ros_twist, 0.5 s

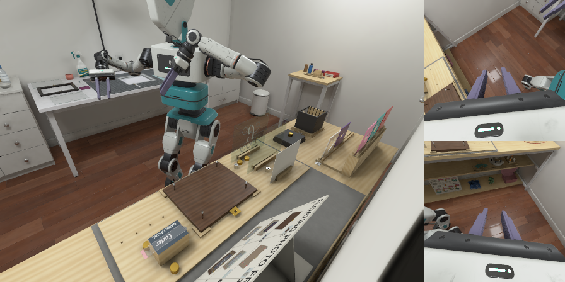R 332 -358 184, 54 46 -70, 64 -77 0, 40. L 373 90 311, 35 -45 -82, -79 -61 0, 41. Base. Camera 1120 662 626, -78 -33 -53, -41 91 3

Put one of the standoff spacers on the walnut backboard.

right_twist: {linear: {x: 0.001, y: 0.000, z: 0.000}, angular: {x: 0.00, y: 0.00, z: 0.00}}
right_gripper: {position: 0.040}
left_twist: {linear: {x: 0.000, y: 0.001, z: 0.000}, angular: {x: 0.00, y: 0.00, z: 0.00}}
left_gripper: {position: 0.041}
cmd_vel: {linear: {x: 0.260, y: 0.024}, angular: {z: 0.375}}
